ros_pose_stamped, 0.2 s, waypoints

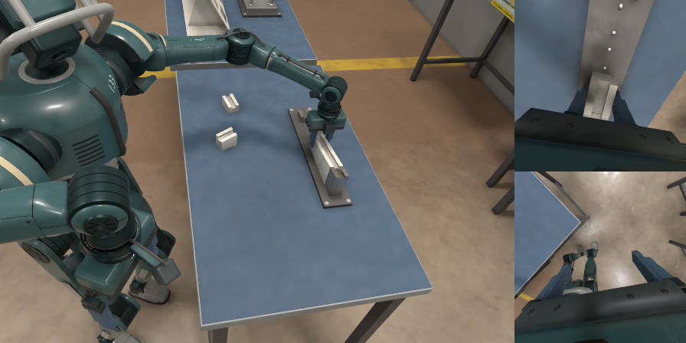R 374 -302 1249, 0 0 -100, 0 -100 0, 110. L 565 434 950, 0 1 -100, 87 50 1, 40. Base. Camera 589 -499 1813, -15 64 -75, 94 32 9
right_pose: {position: {x: 0.3736, y: -0.3023, z: 1.2493}, orientation: {x: -1.000, y: 0.000, z: 0.000, w: 0.000}}
right_gripper: {position: 0.1100}
left_pose: {position: {x: 0.5651, y: 0.4344, z: 0.9501}, orientation: {x: -0.501, y: -0.865, z: -0.004, w: 0.001}}
left_gripper: {position: 0.0401}
base: {forward: 0.0000, left: 0.0000, turn_left: 0.000}

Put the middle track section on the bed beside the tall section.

right_pose: {position: {x: 0.3735, y: -0.3024, z: 1.2493}, orientation: {x: -1.000, y: 0.000, z: 0.000, w: 0.000}}
left_pose: {position: {x: 0.5651, y: 0.4345, z: 0.9500}, orientation: {x: -0.501, y: -0.865, z: -0.005, w: 0.001}}
left_gripper: {position: 0.0600}
